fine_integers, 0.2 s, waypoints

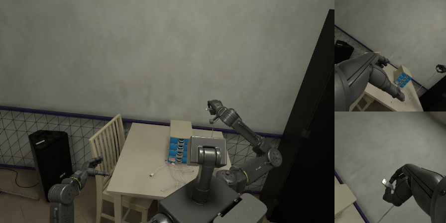R 407 -474 487, 62 -41 -67, 66 -19 72, 5, tips 15 26 90, 16 49 92, 5 37 54, -9 35 48, -18 35 44. L 426 182 387, -19 -96 -18, -97 21 -8, 81, tips 13 10 103, 18 -89 104, 3 -90 105, -11 -90 102, -24 -88 86. Camera -283 530 1061, 64 -62 -46, -66 -74 8
40718,-47430,48689,19316,13152,3863,509,1486,2561,9030,1558,4912,9161,495,3748,5440,-874,3508,4812,-1829,3484,4401,42572,18204,38740,11310,-14976,10373,8060,1261,1035,10330,1775,-8903,10426,335,-8953,10525,-1056,-9012,10210,-2365,-8789,8573

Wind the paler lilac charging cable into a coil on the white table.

40343,-42304,56303,17228,12733,6408,0,1484,2916,8869,1633,4442,8934,494,3698,5510,-845,3484,4828,-1790,3483,4391,42579,18207,38736,11307,-14978,10375,8060,1260,1028,10332,1775,-8898,10428,335,-8947,10526,-1057,-9014,10208,-2364,-8786,8575
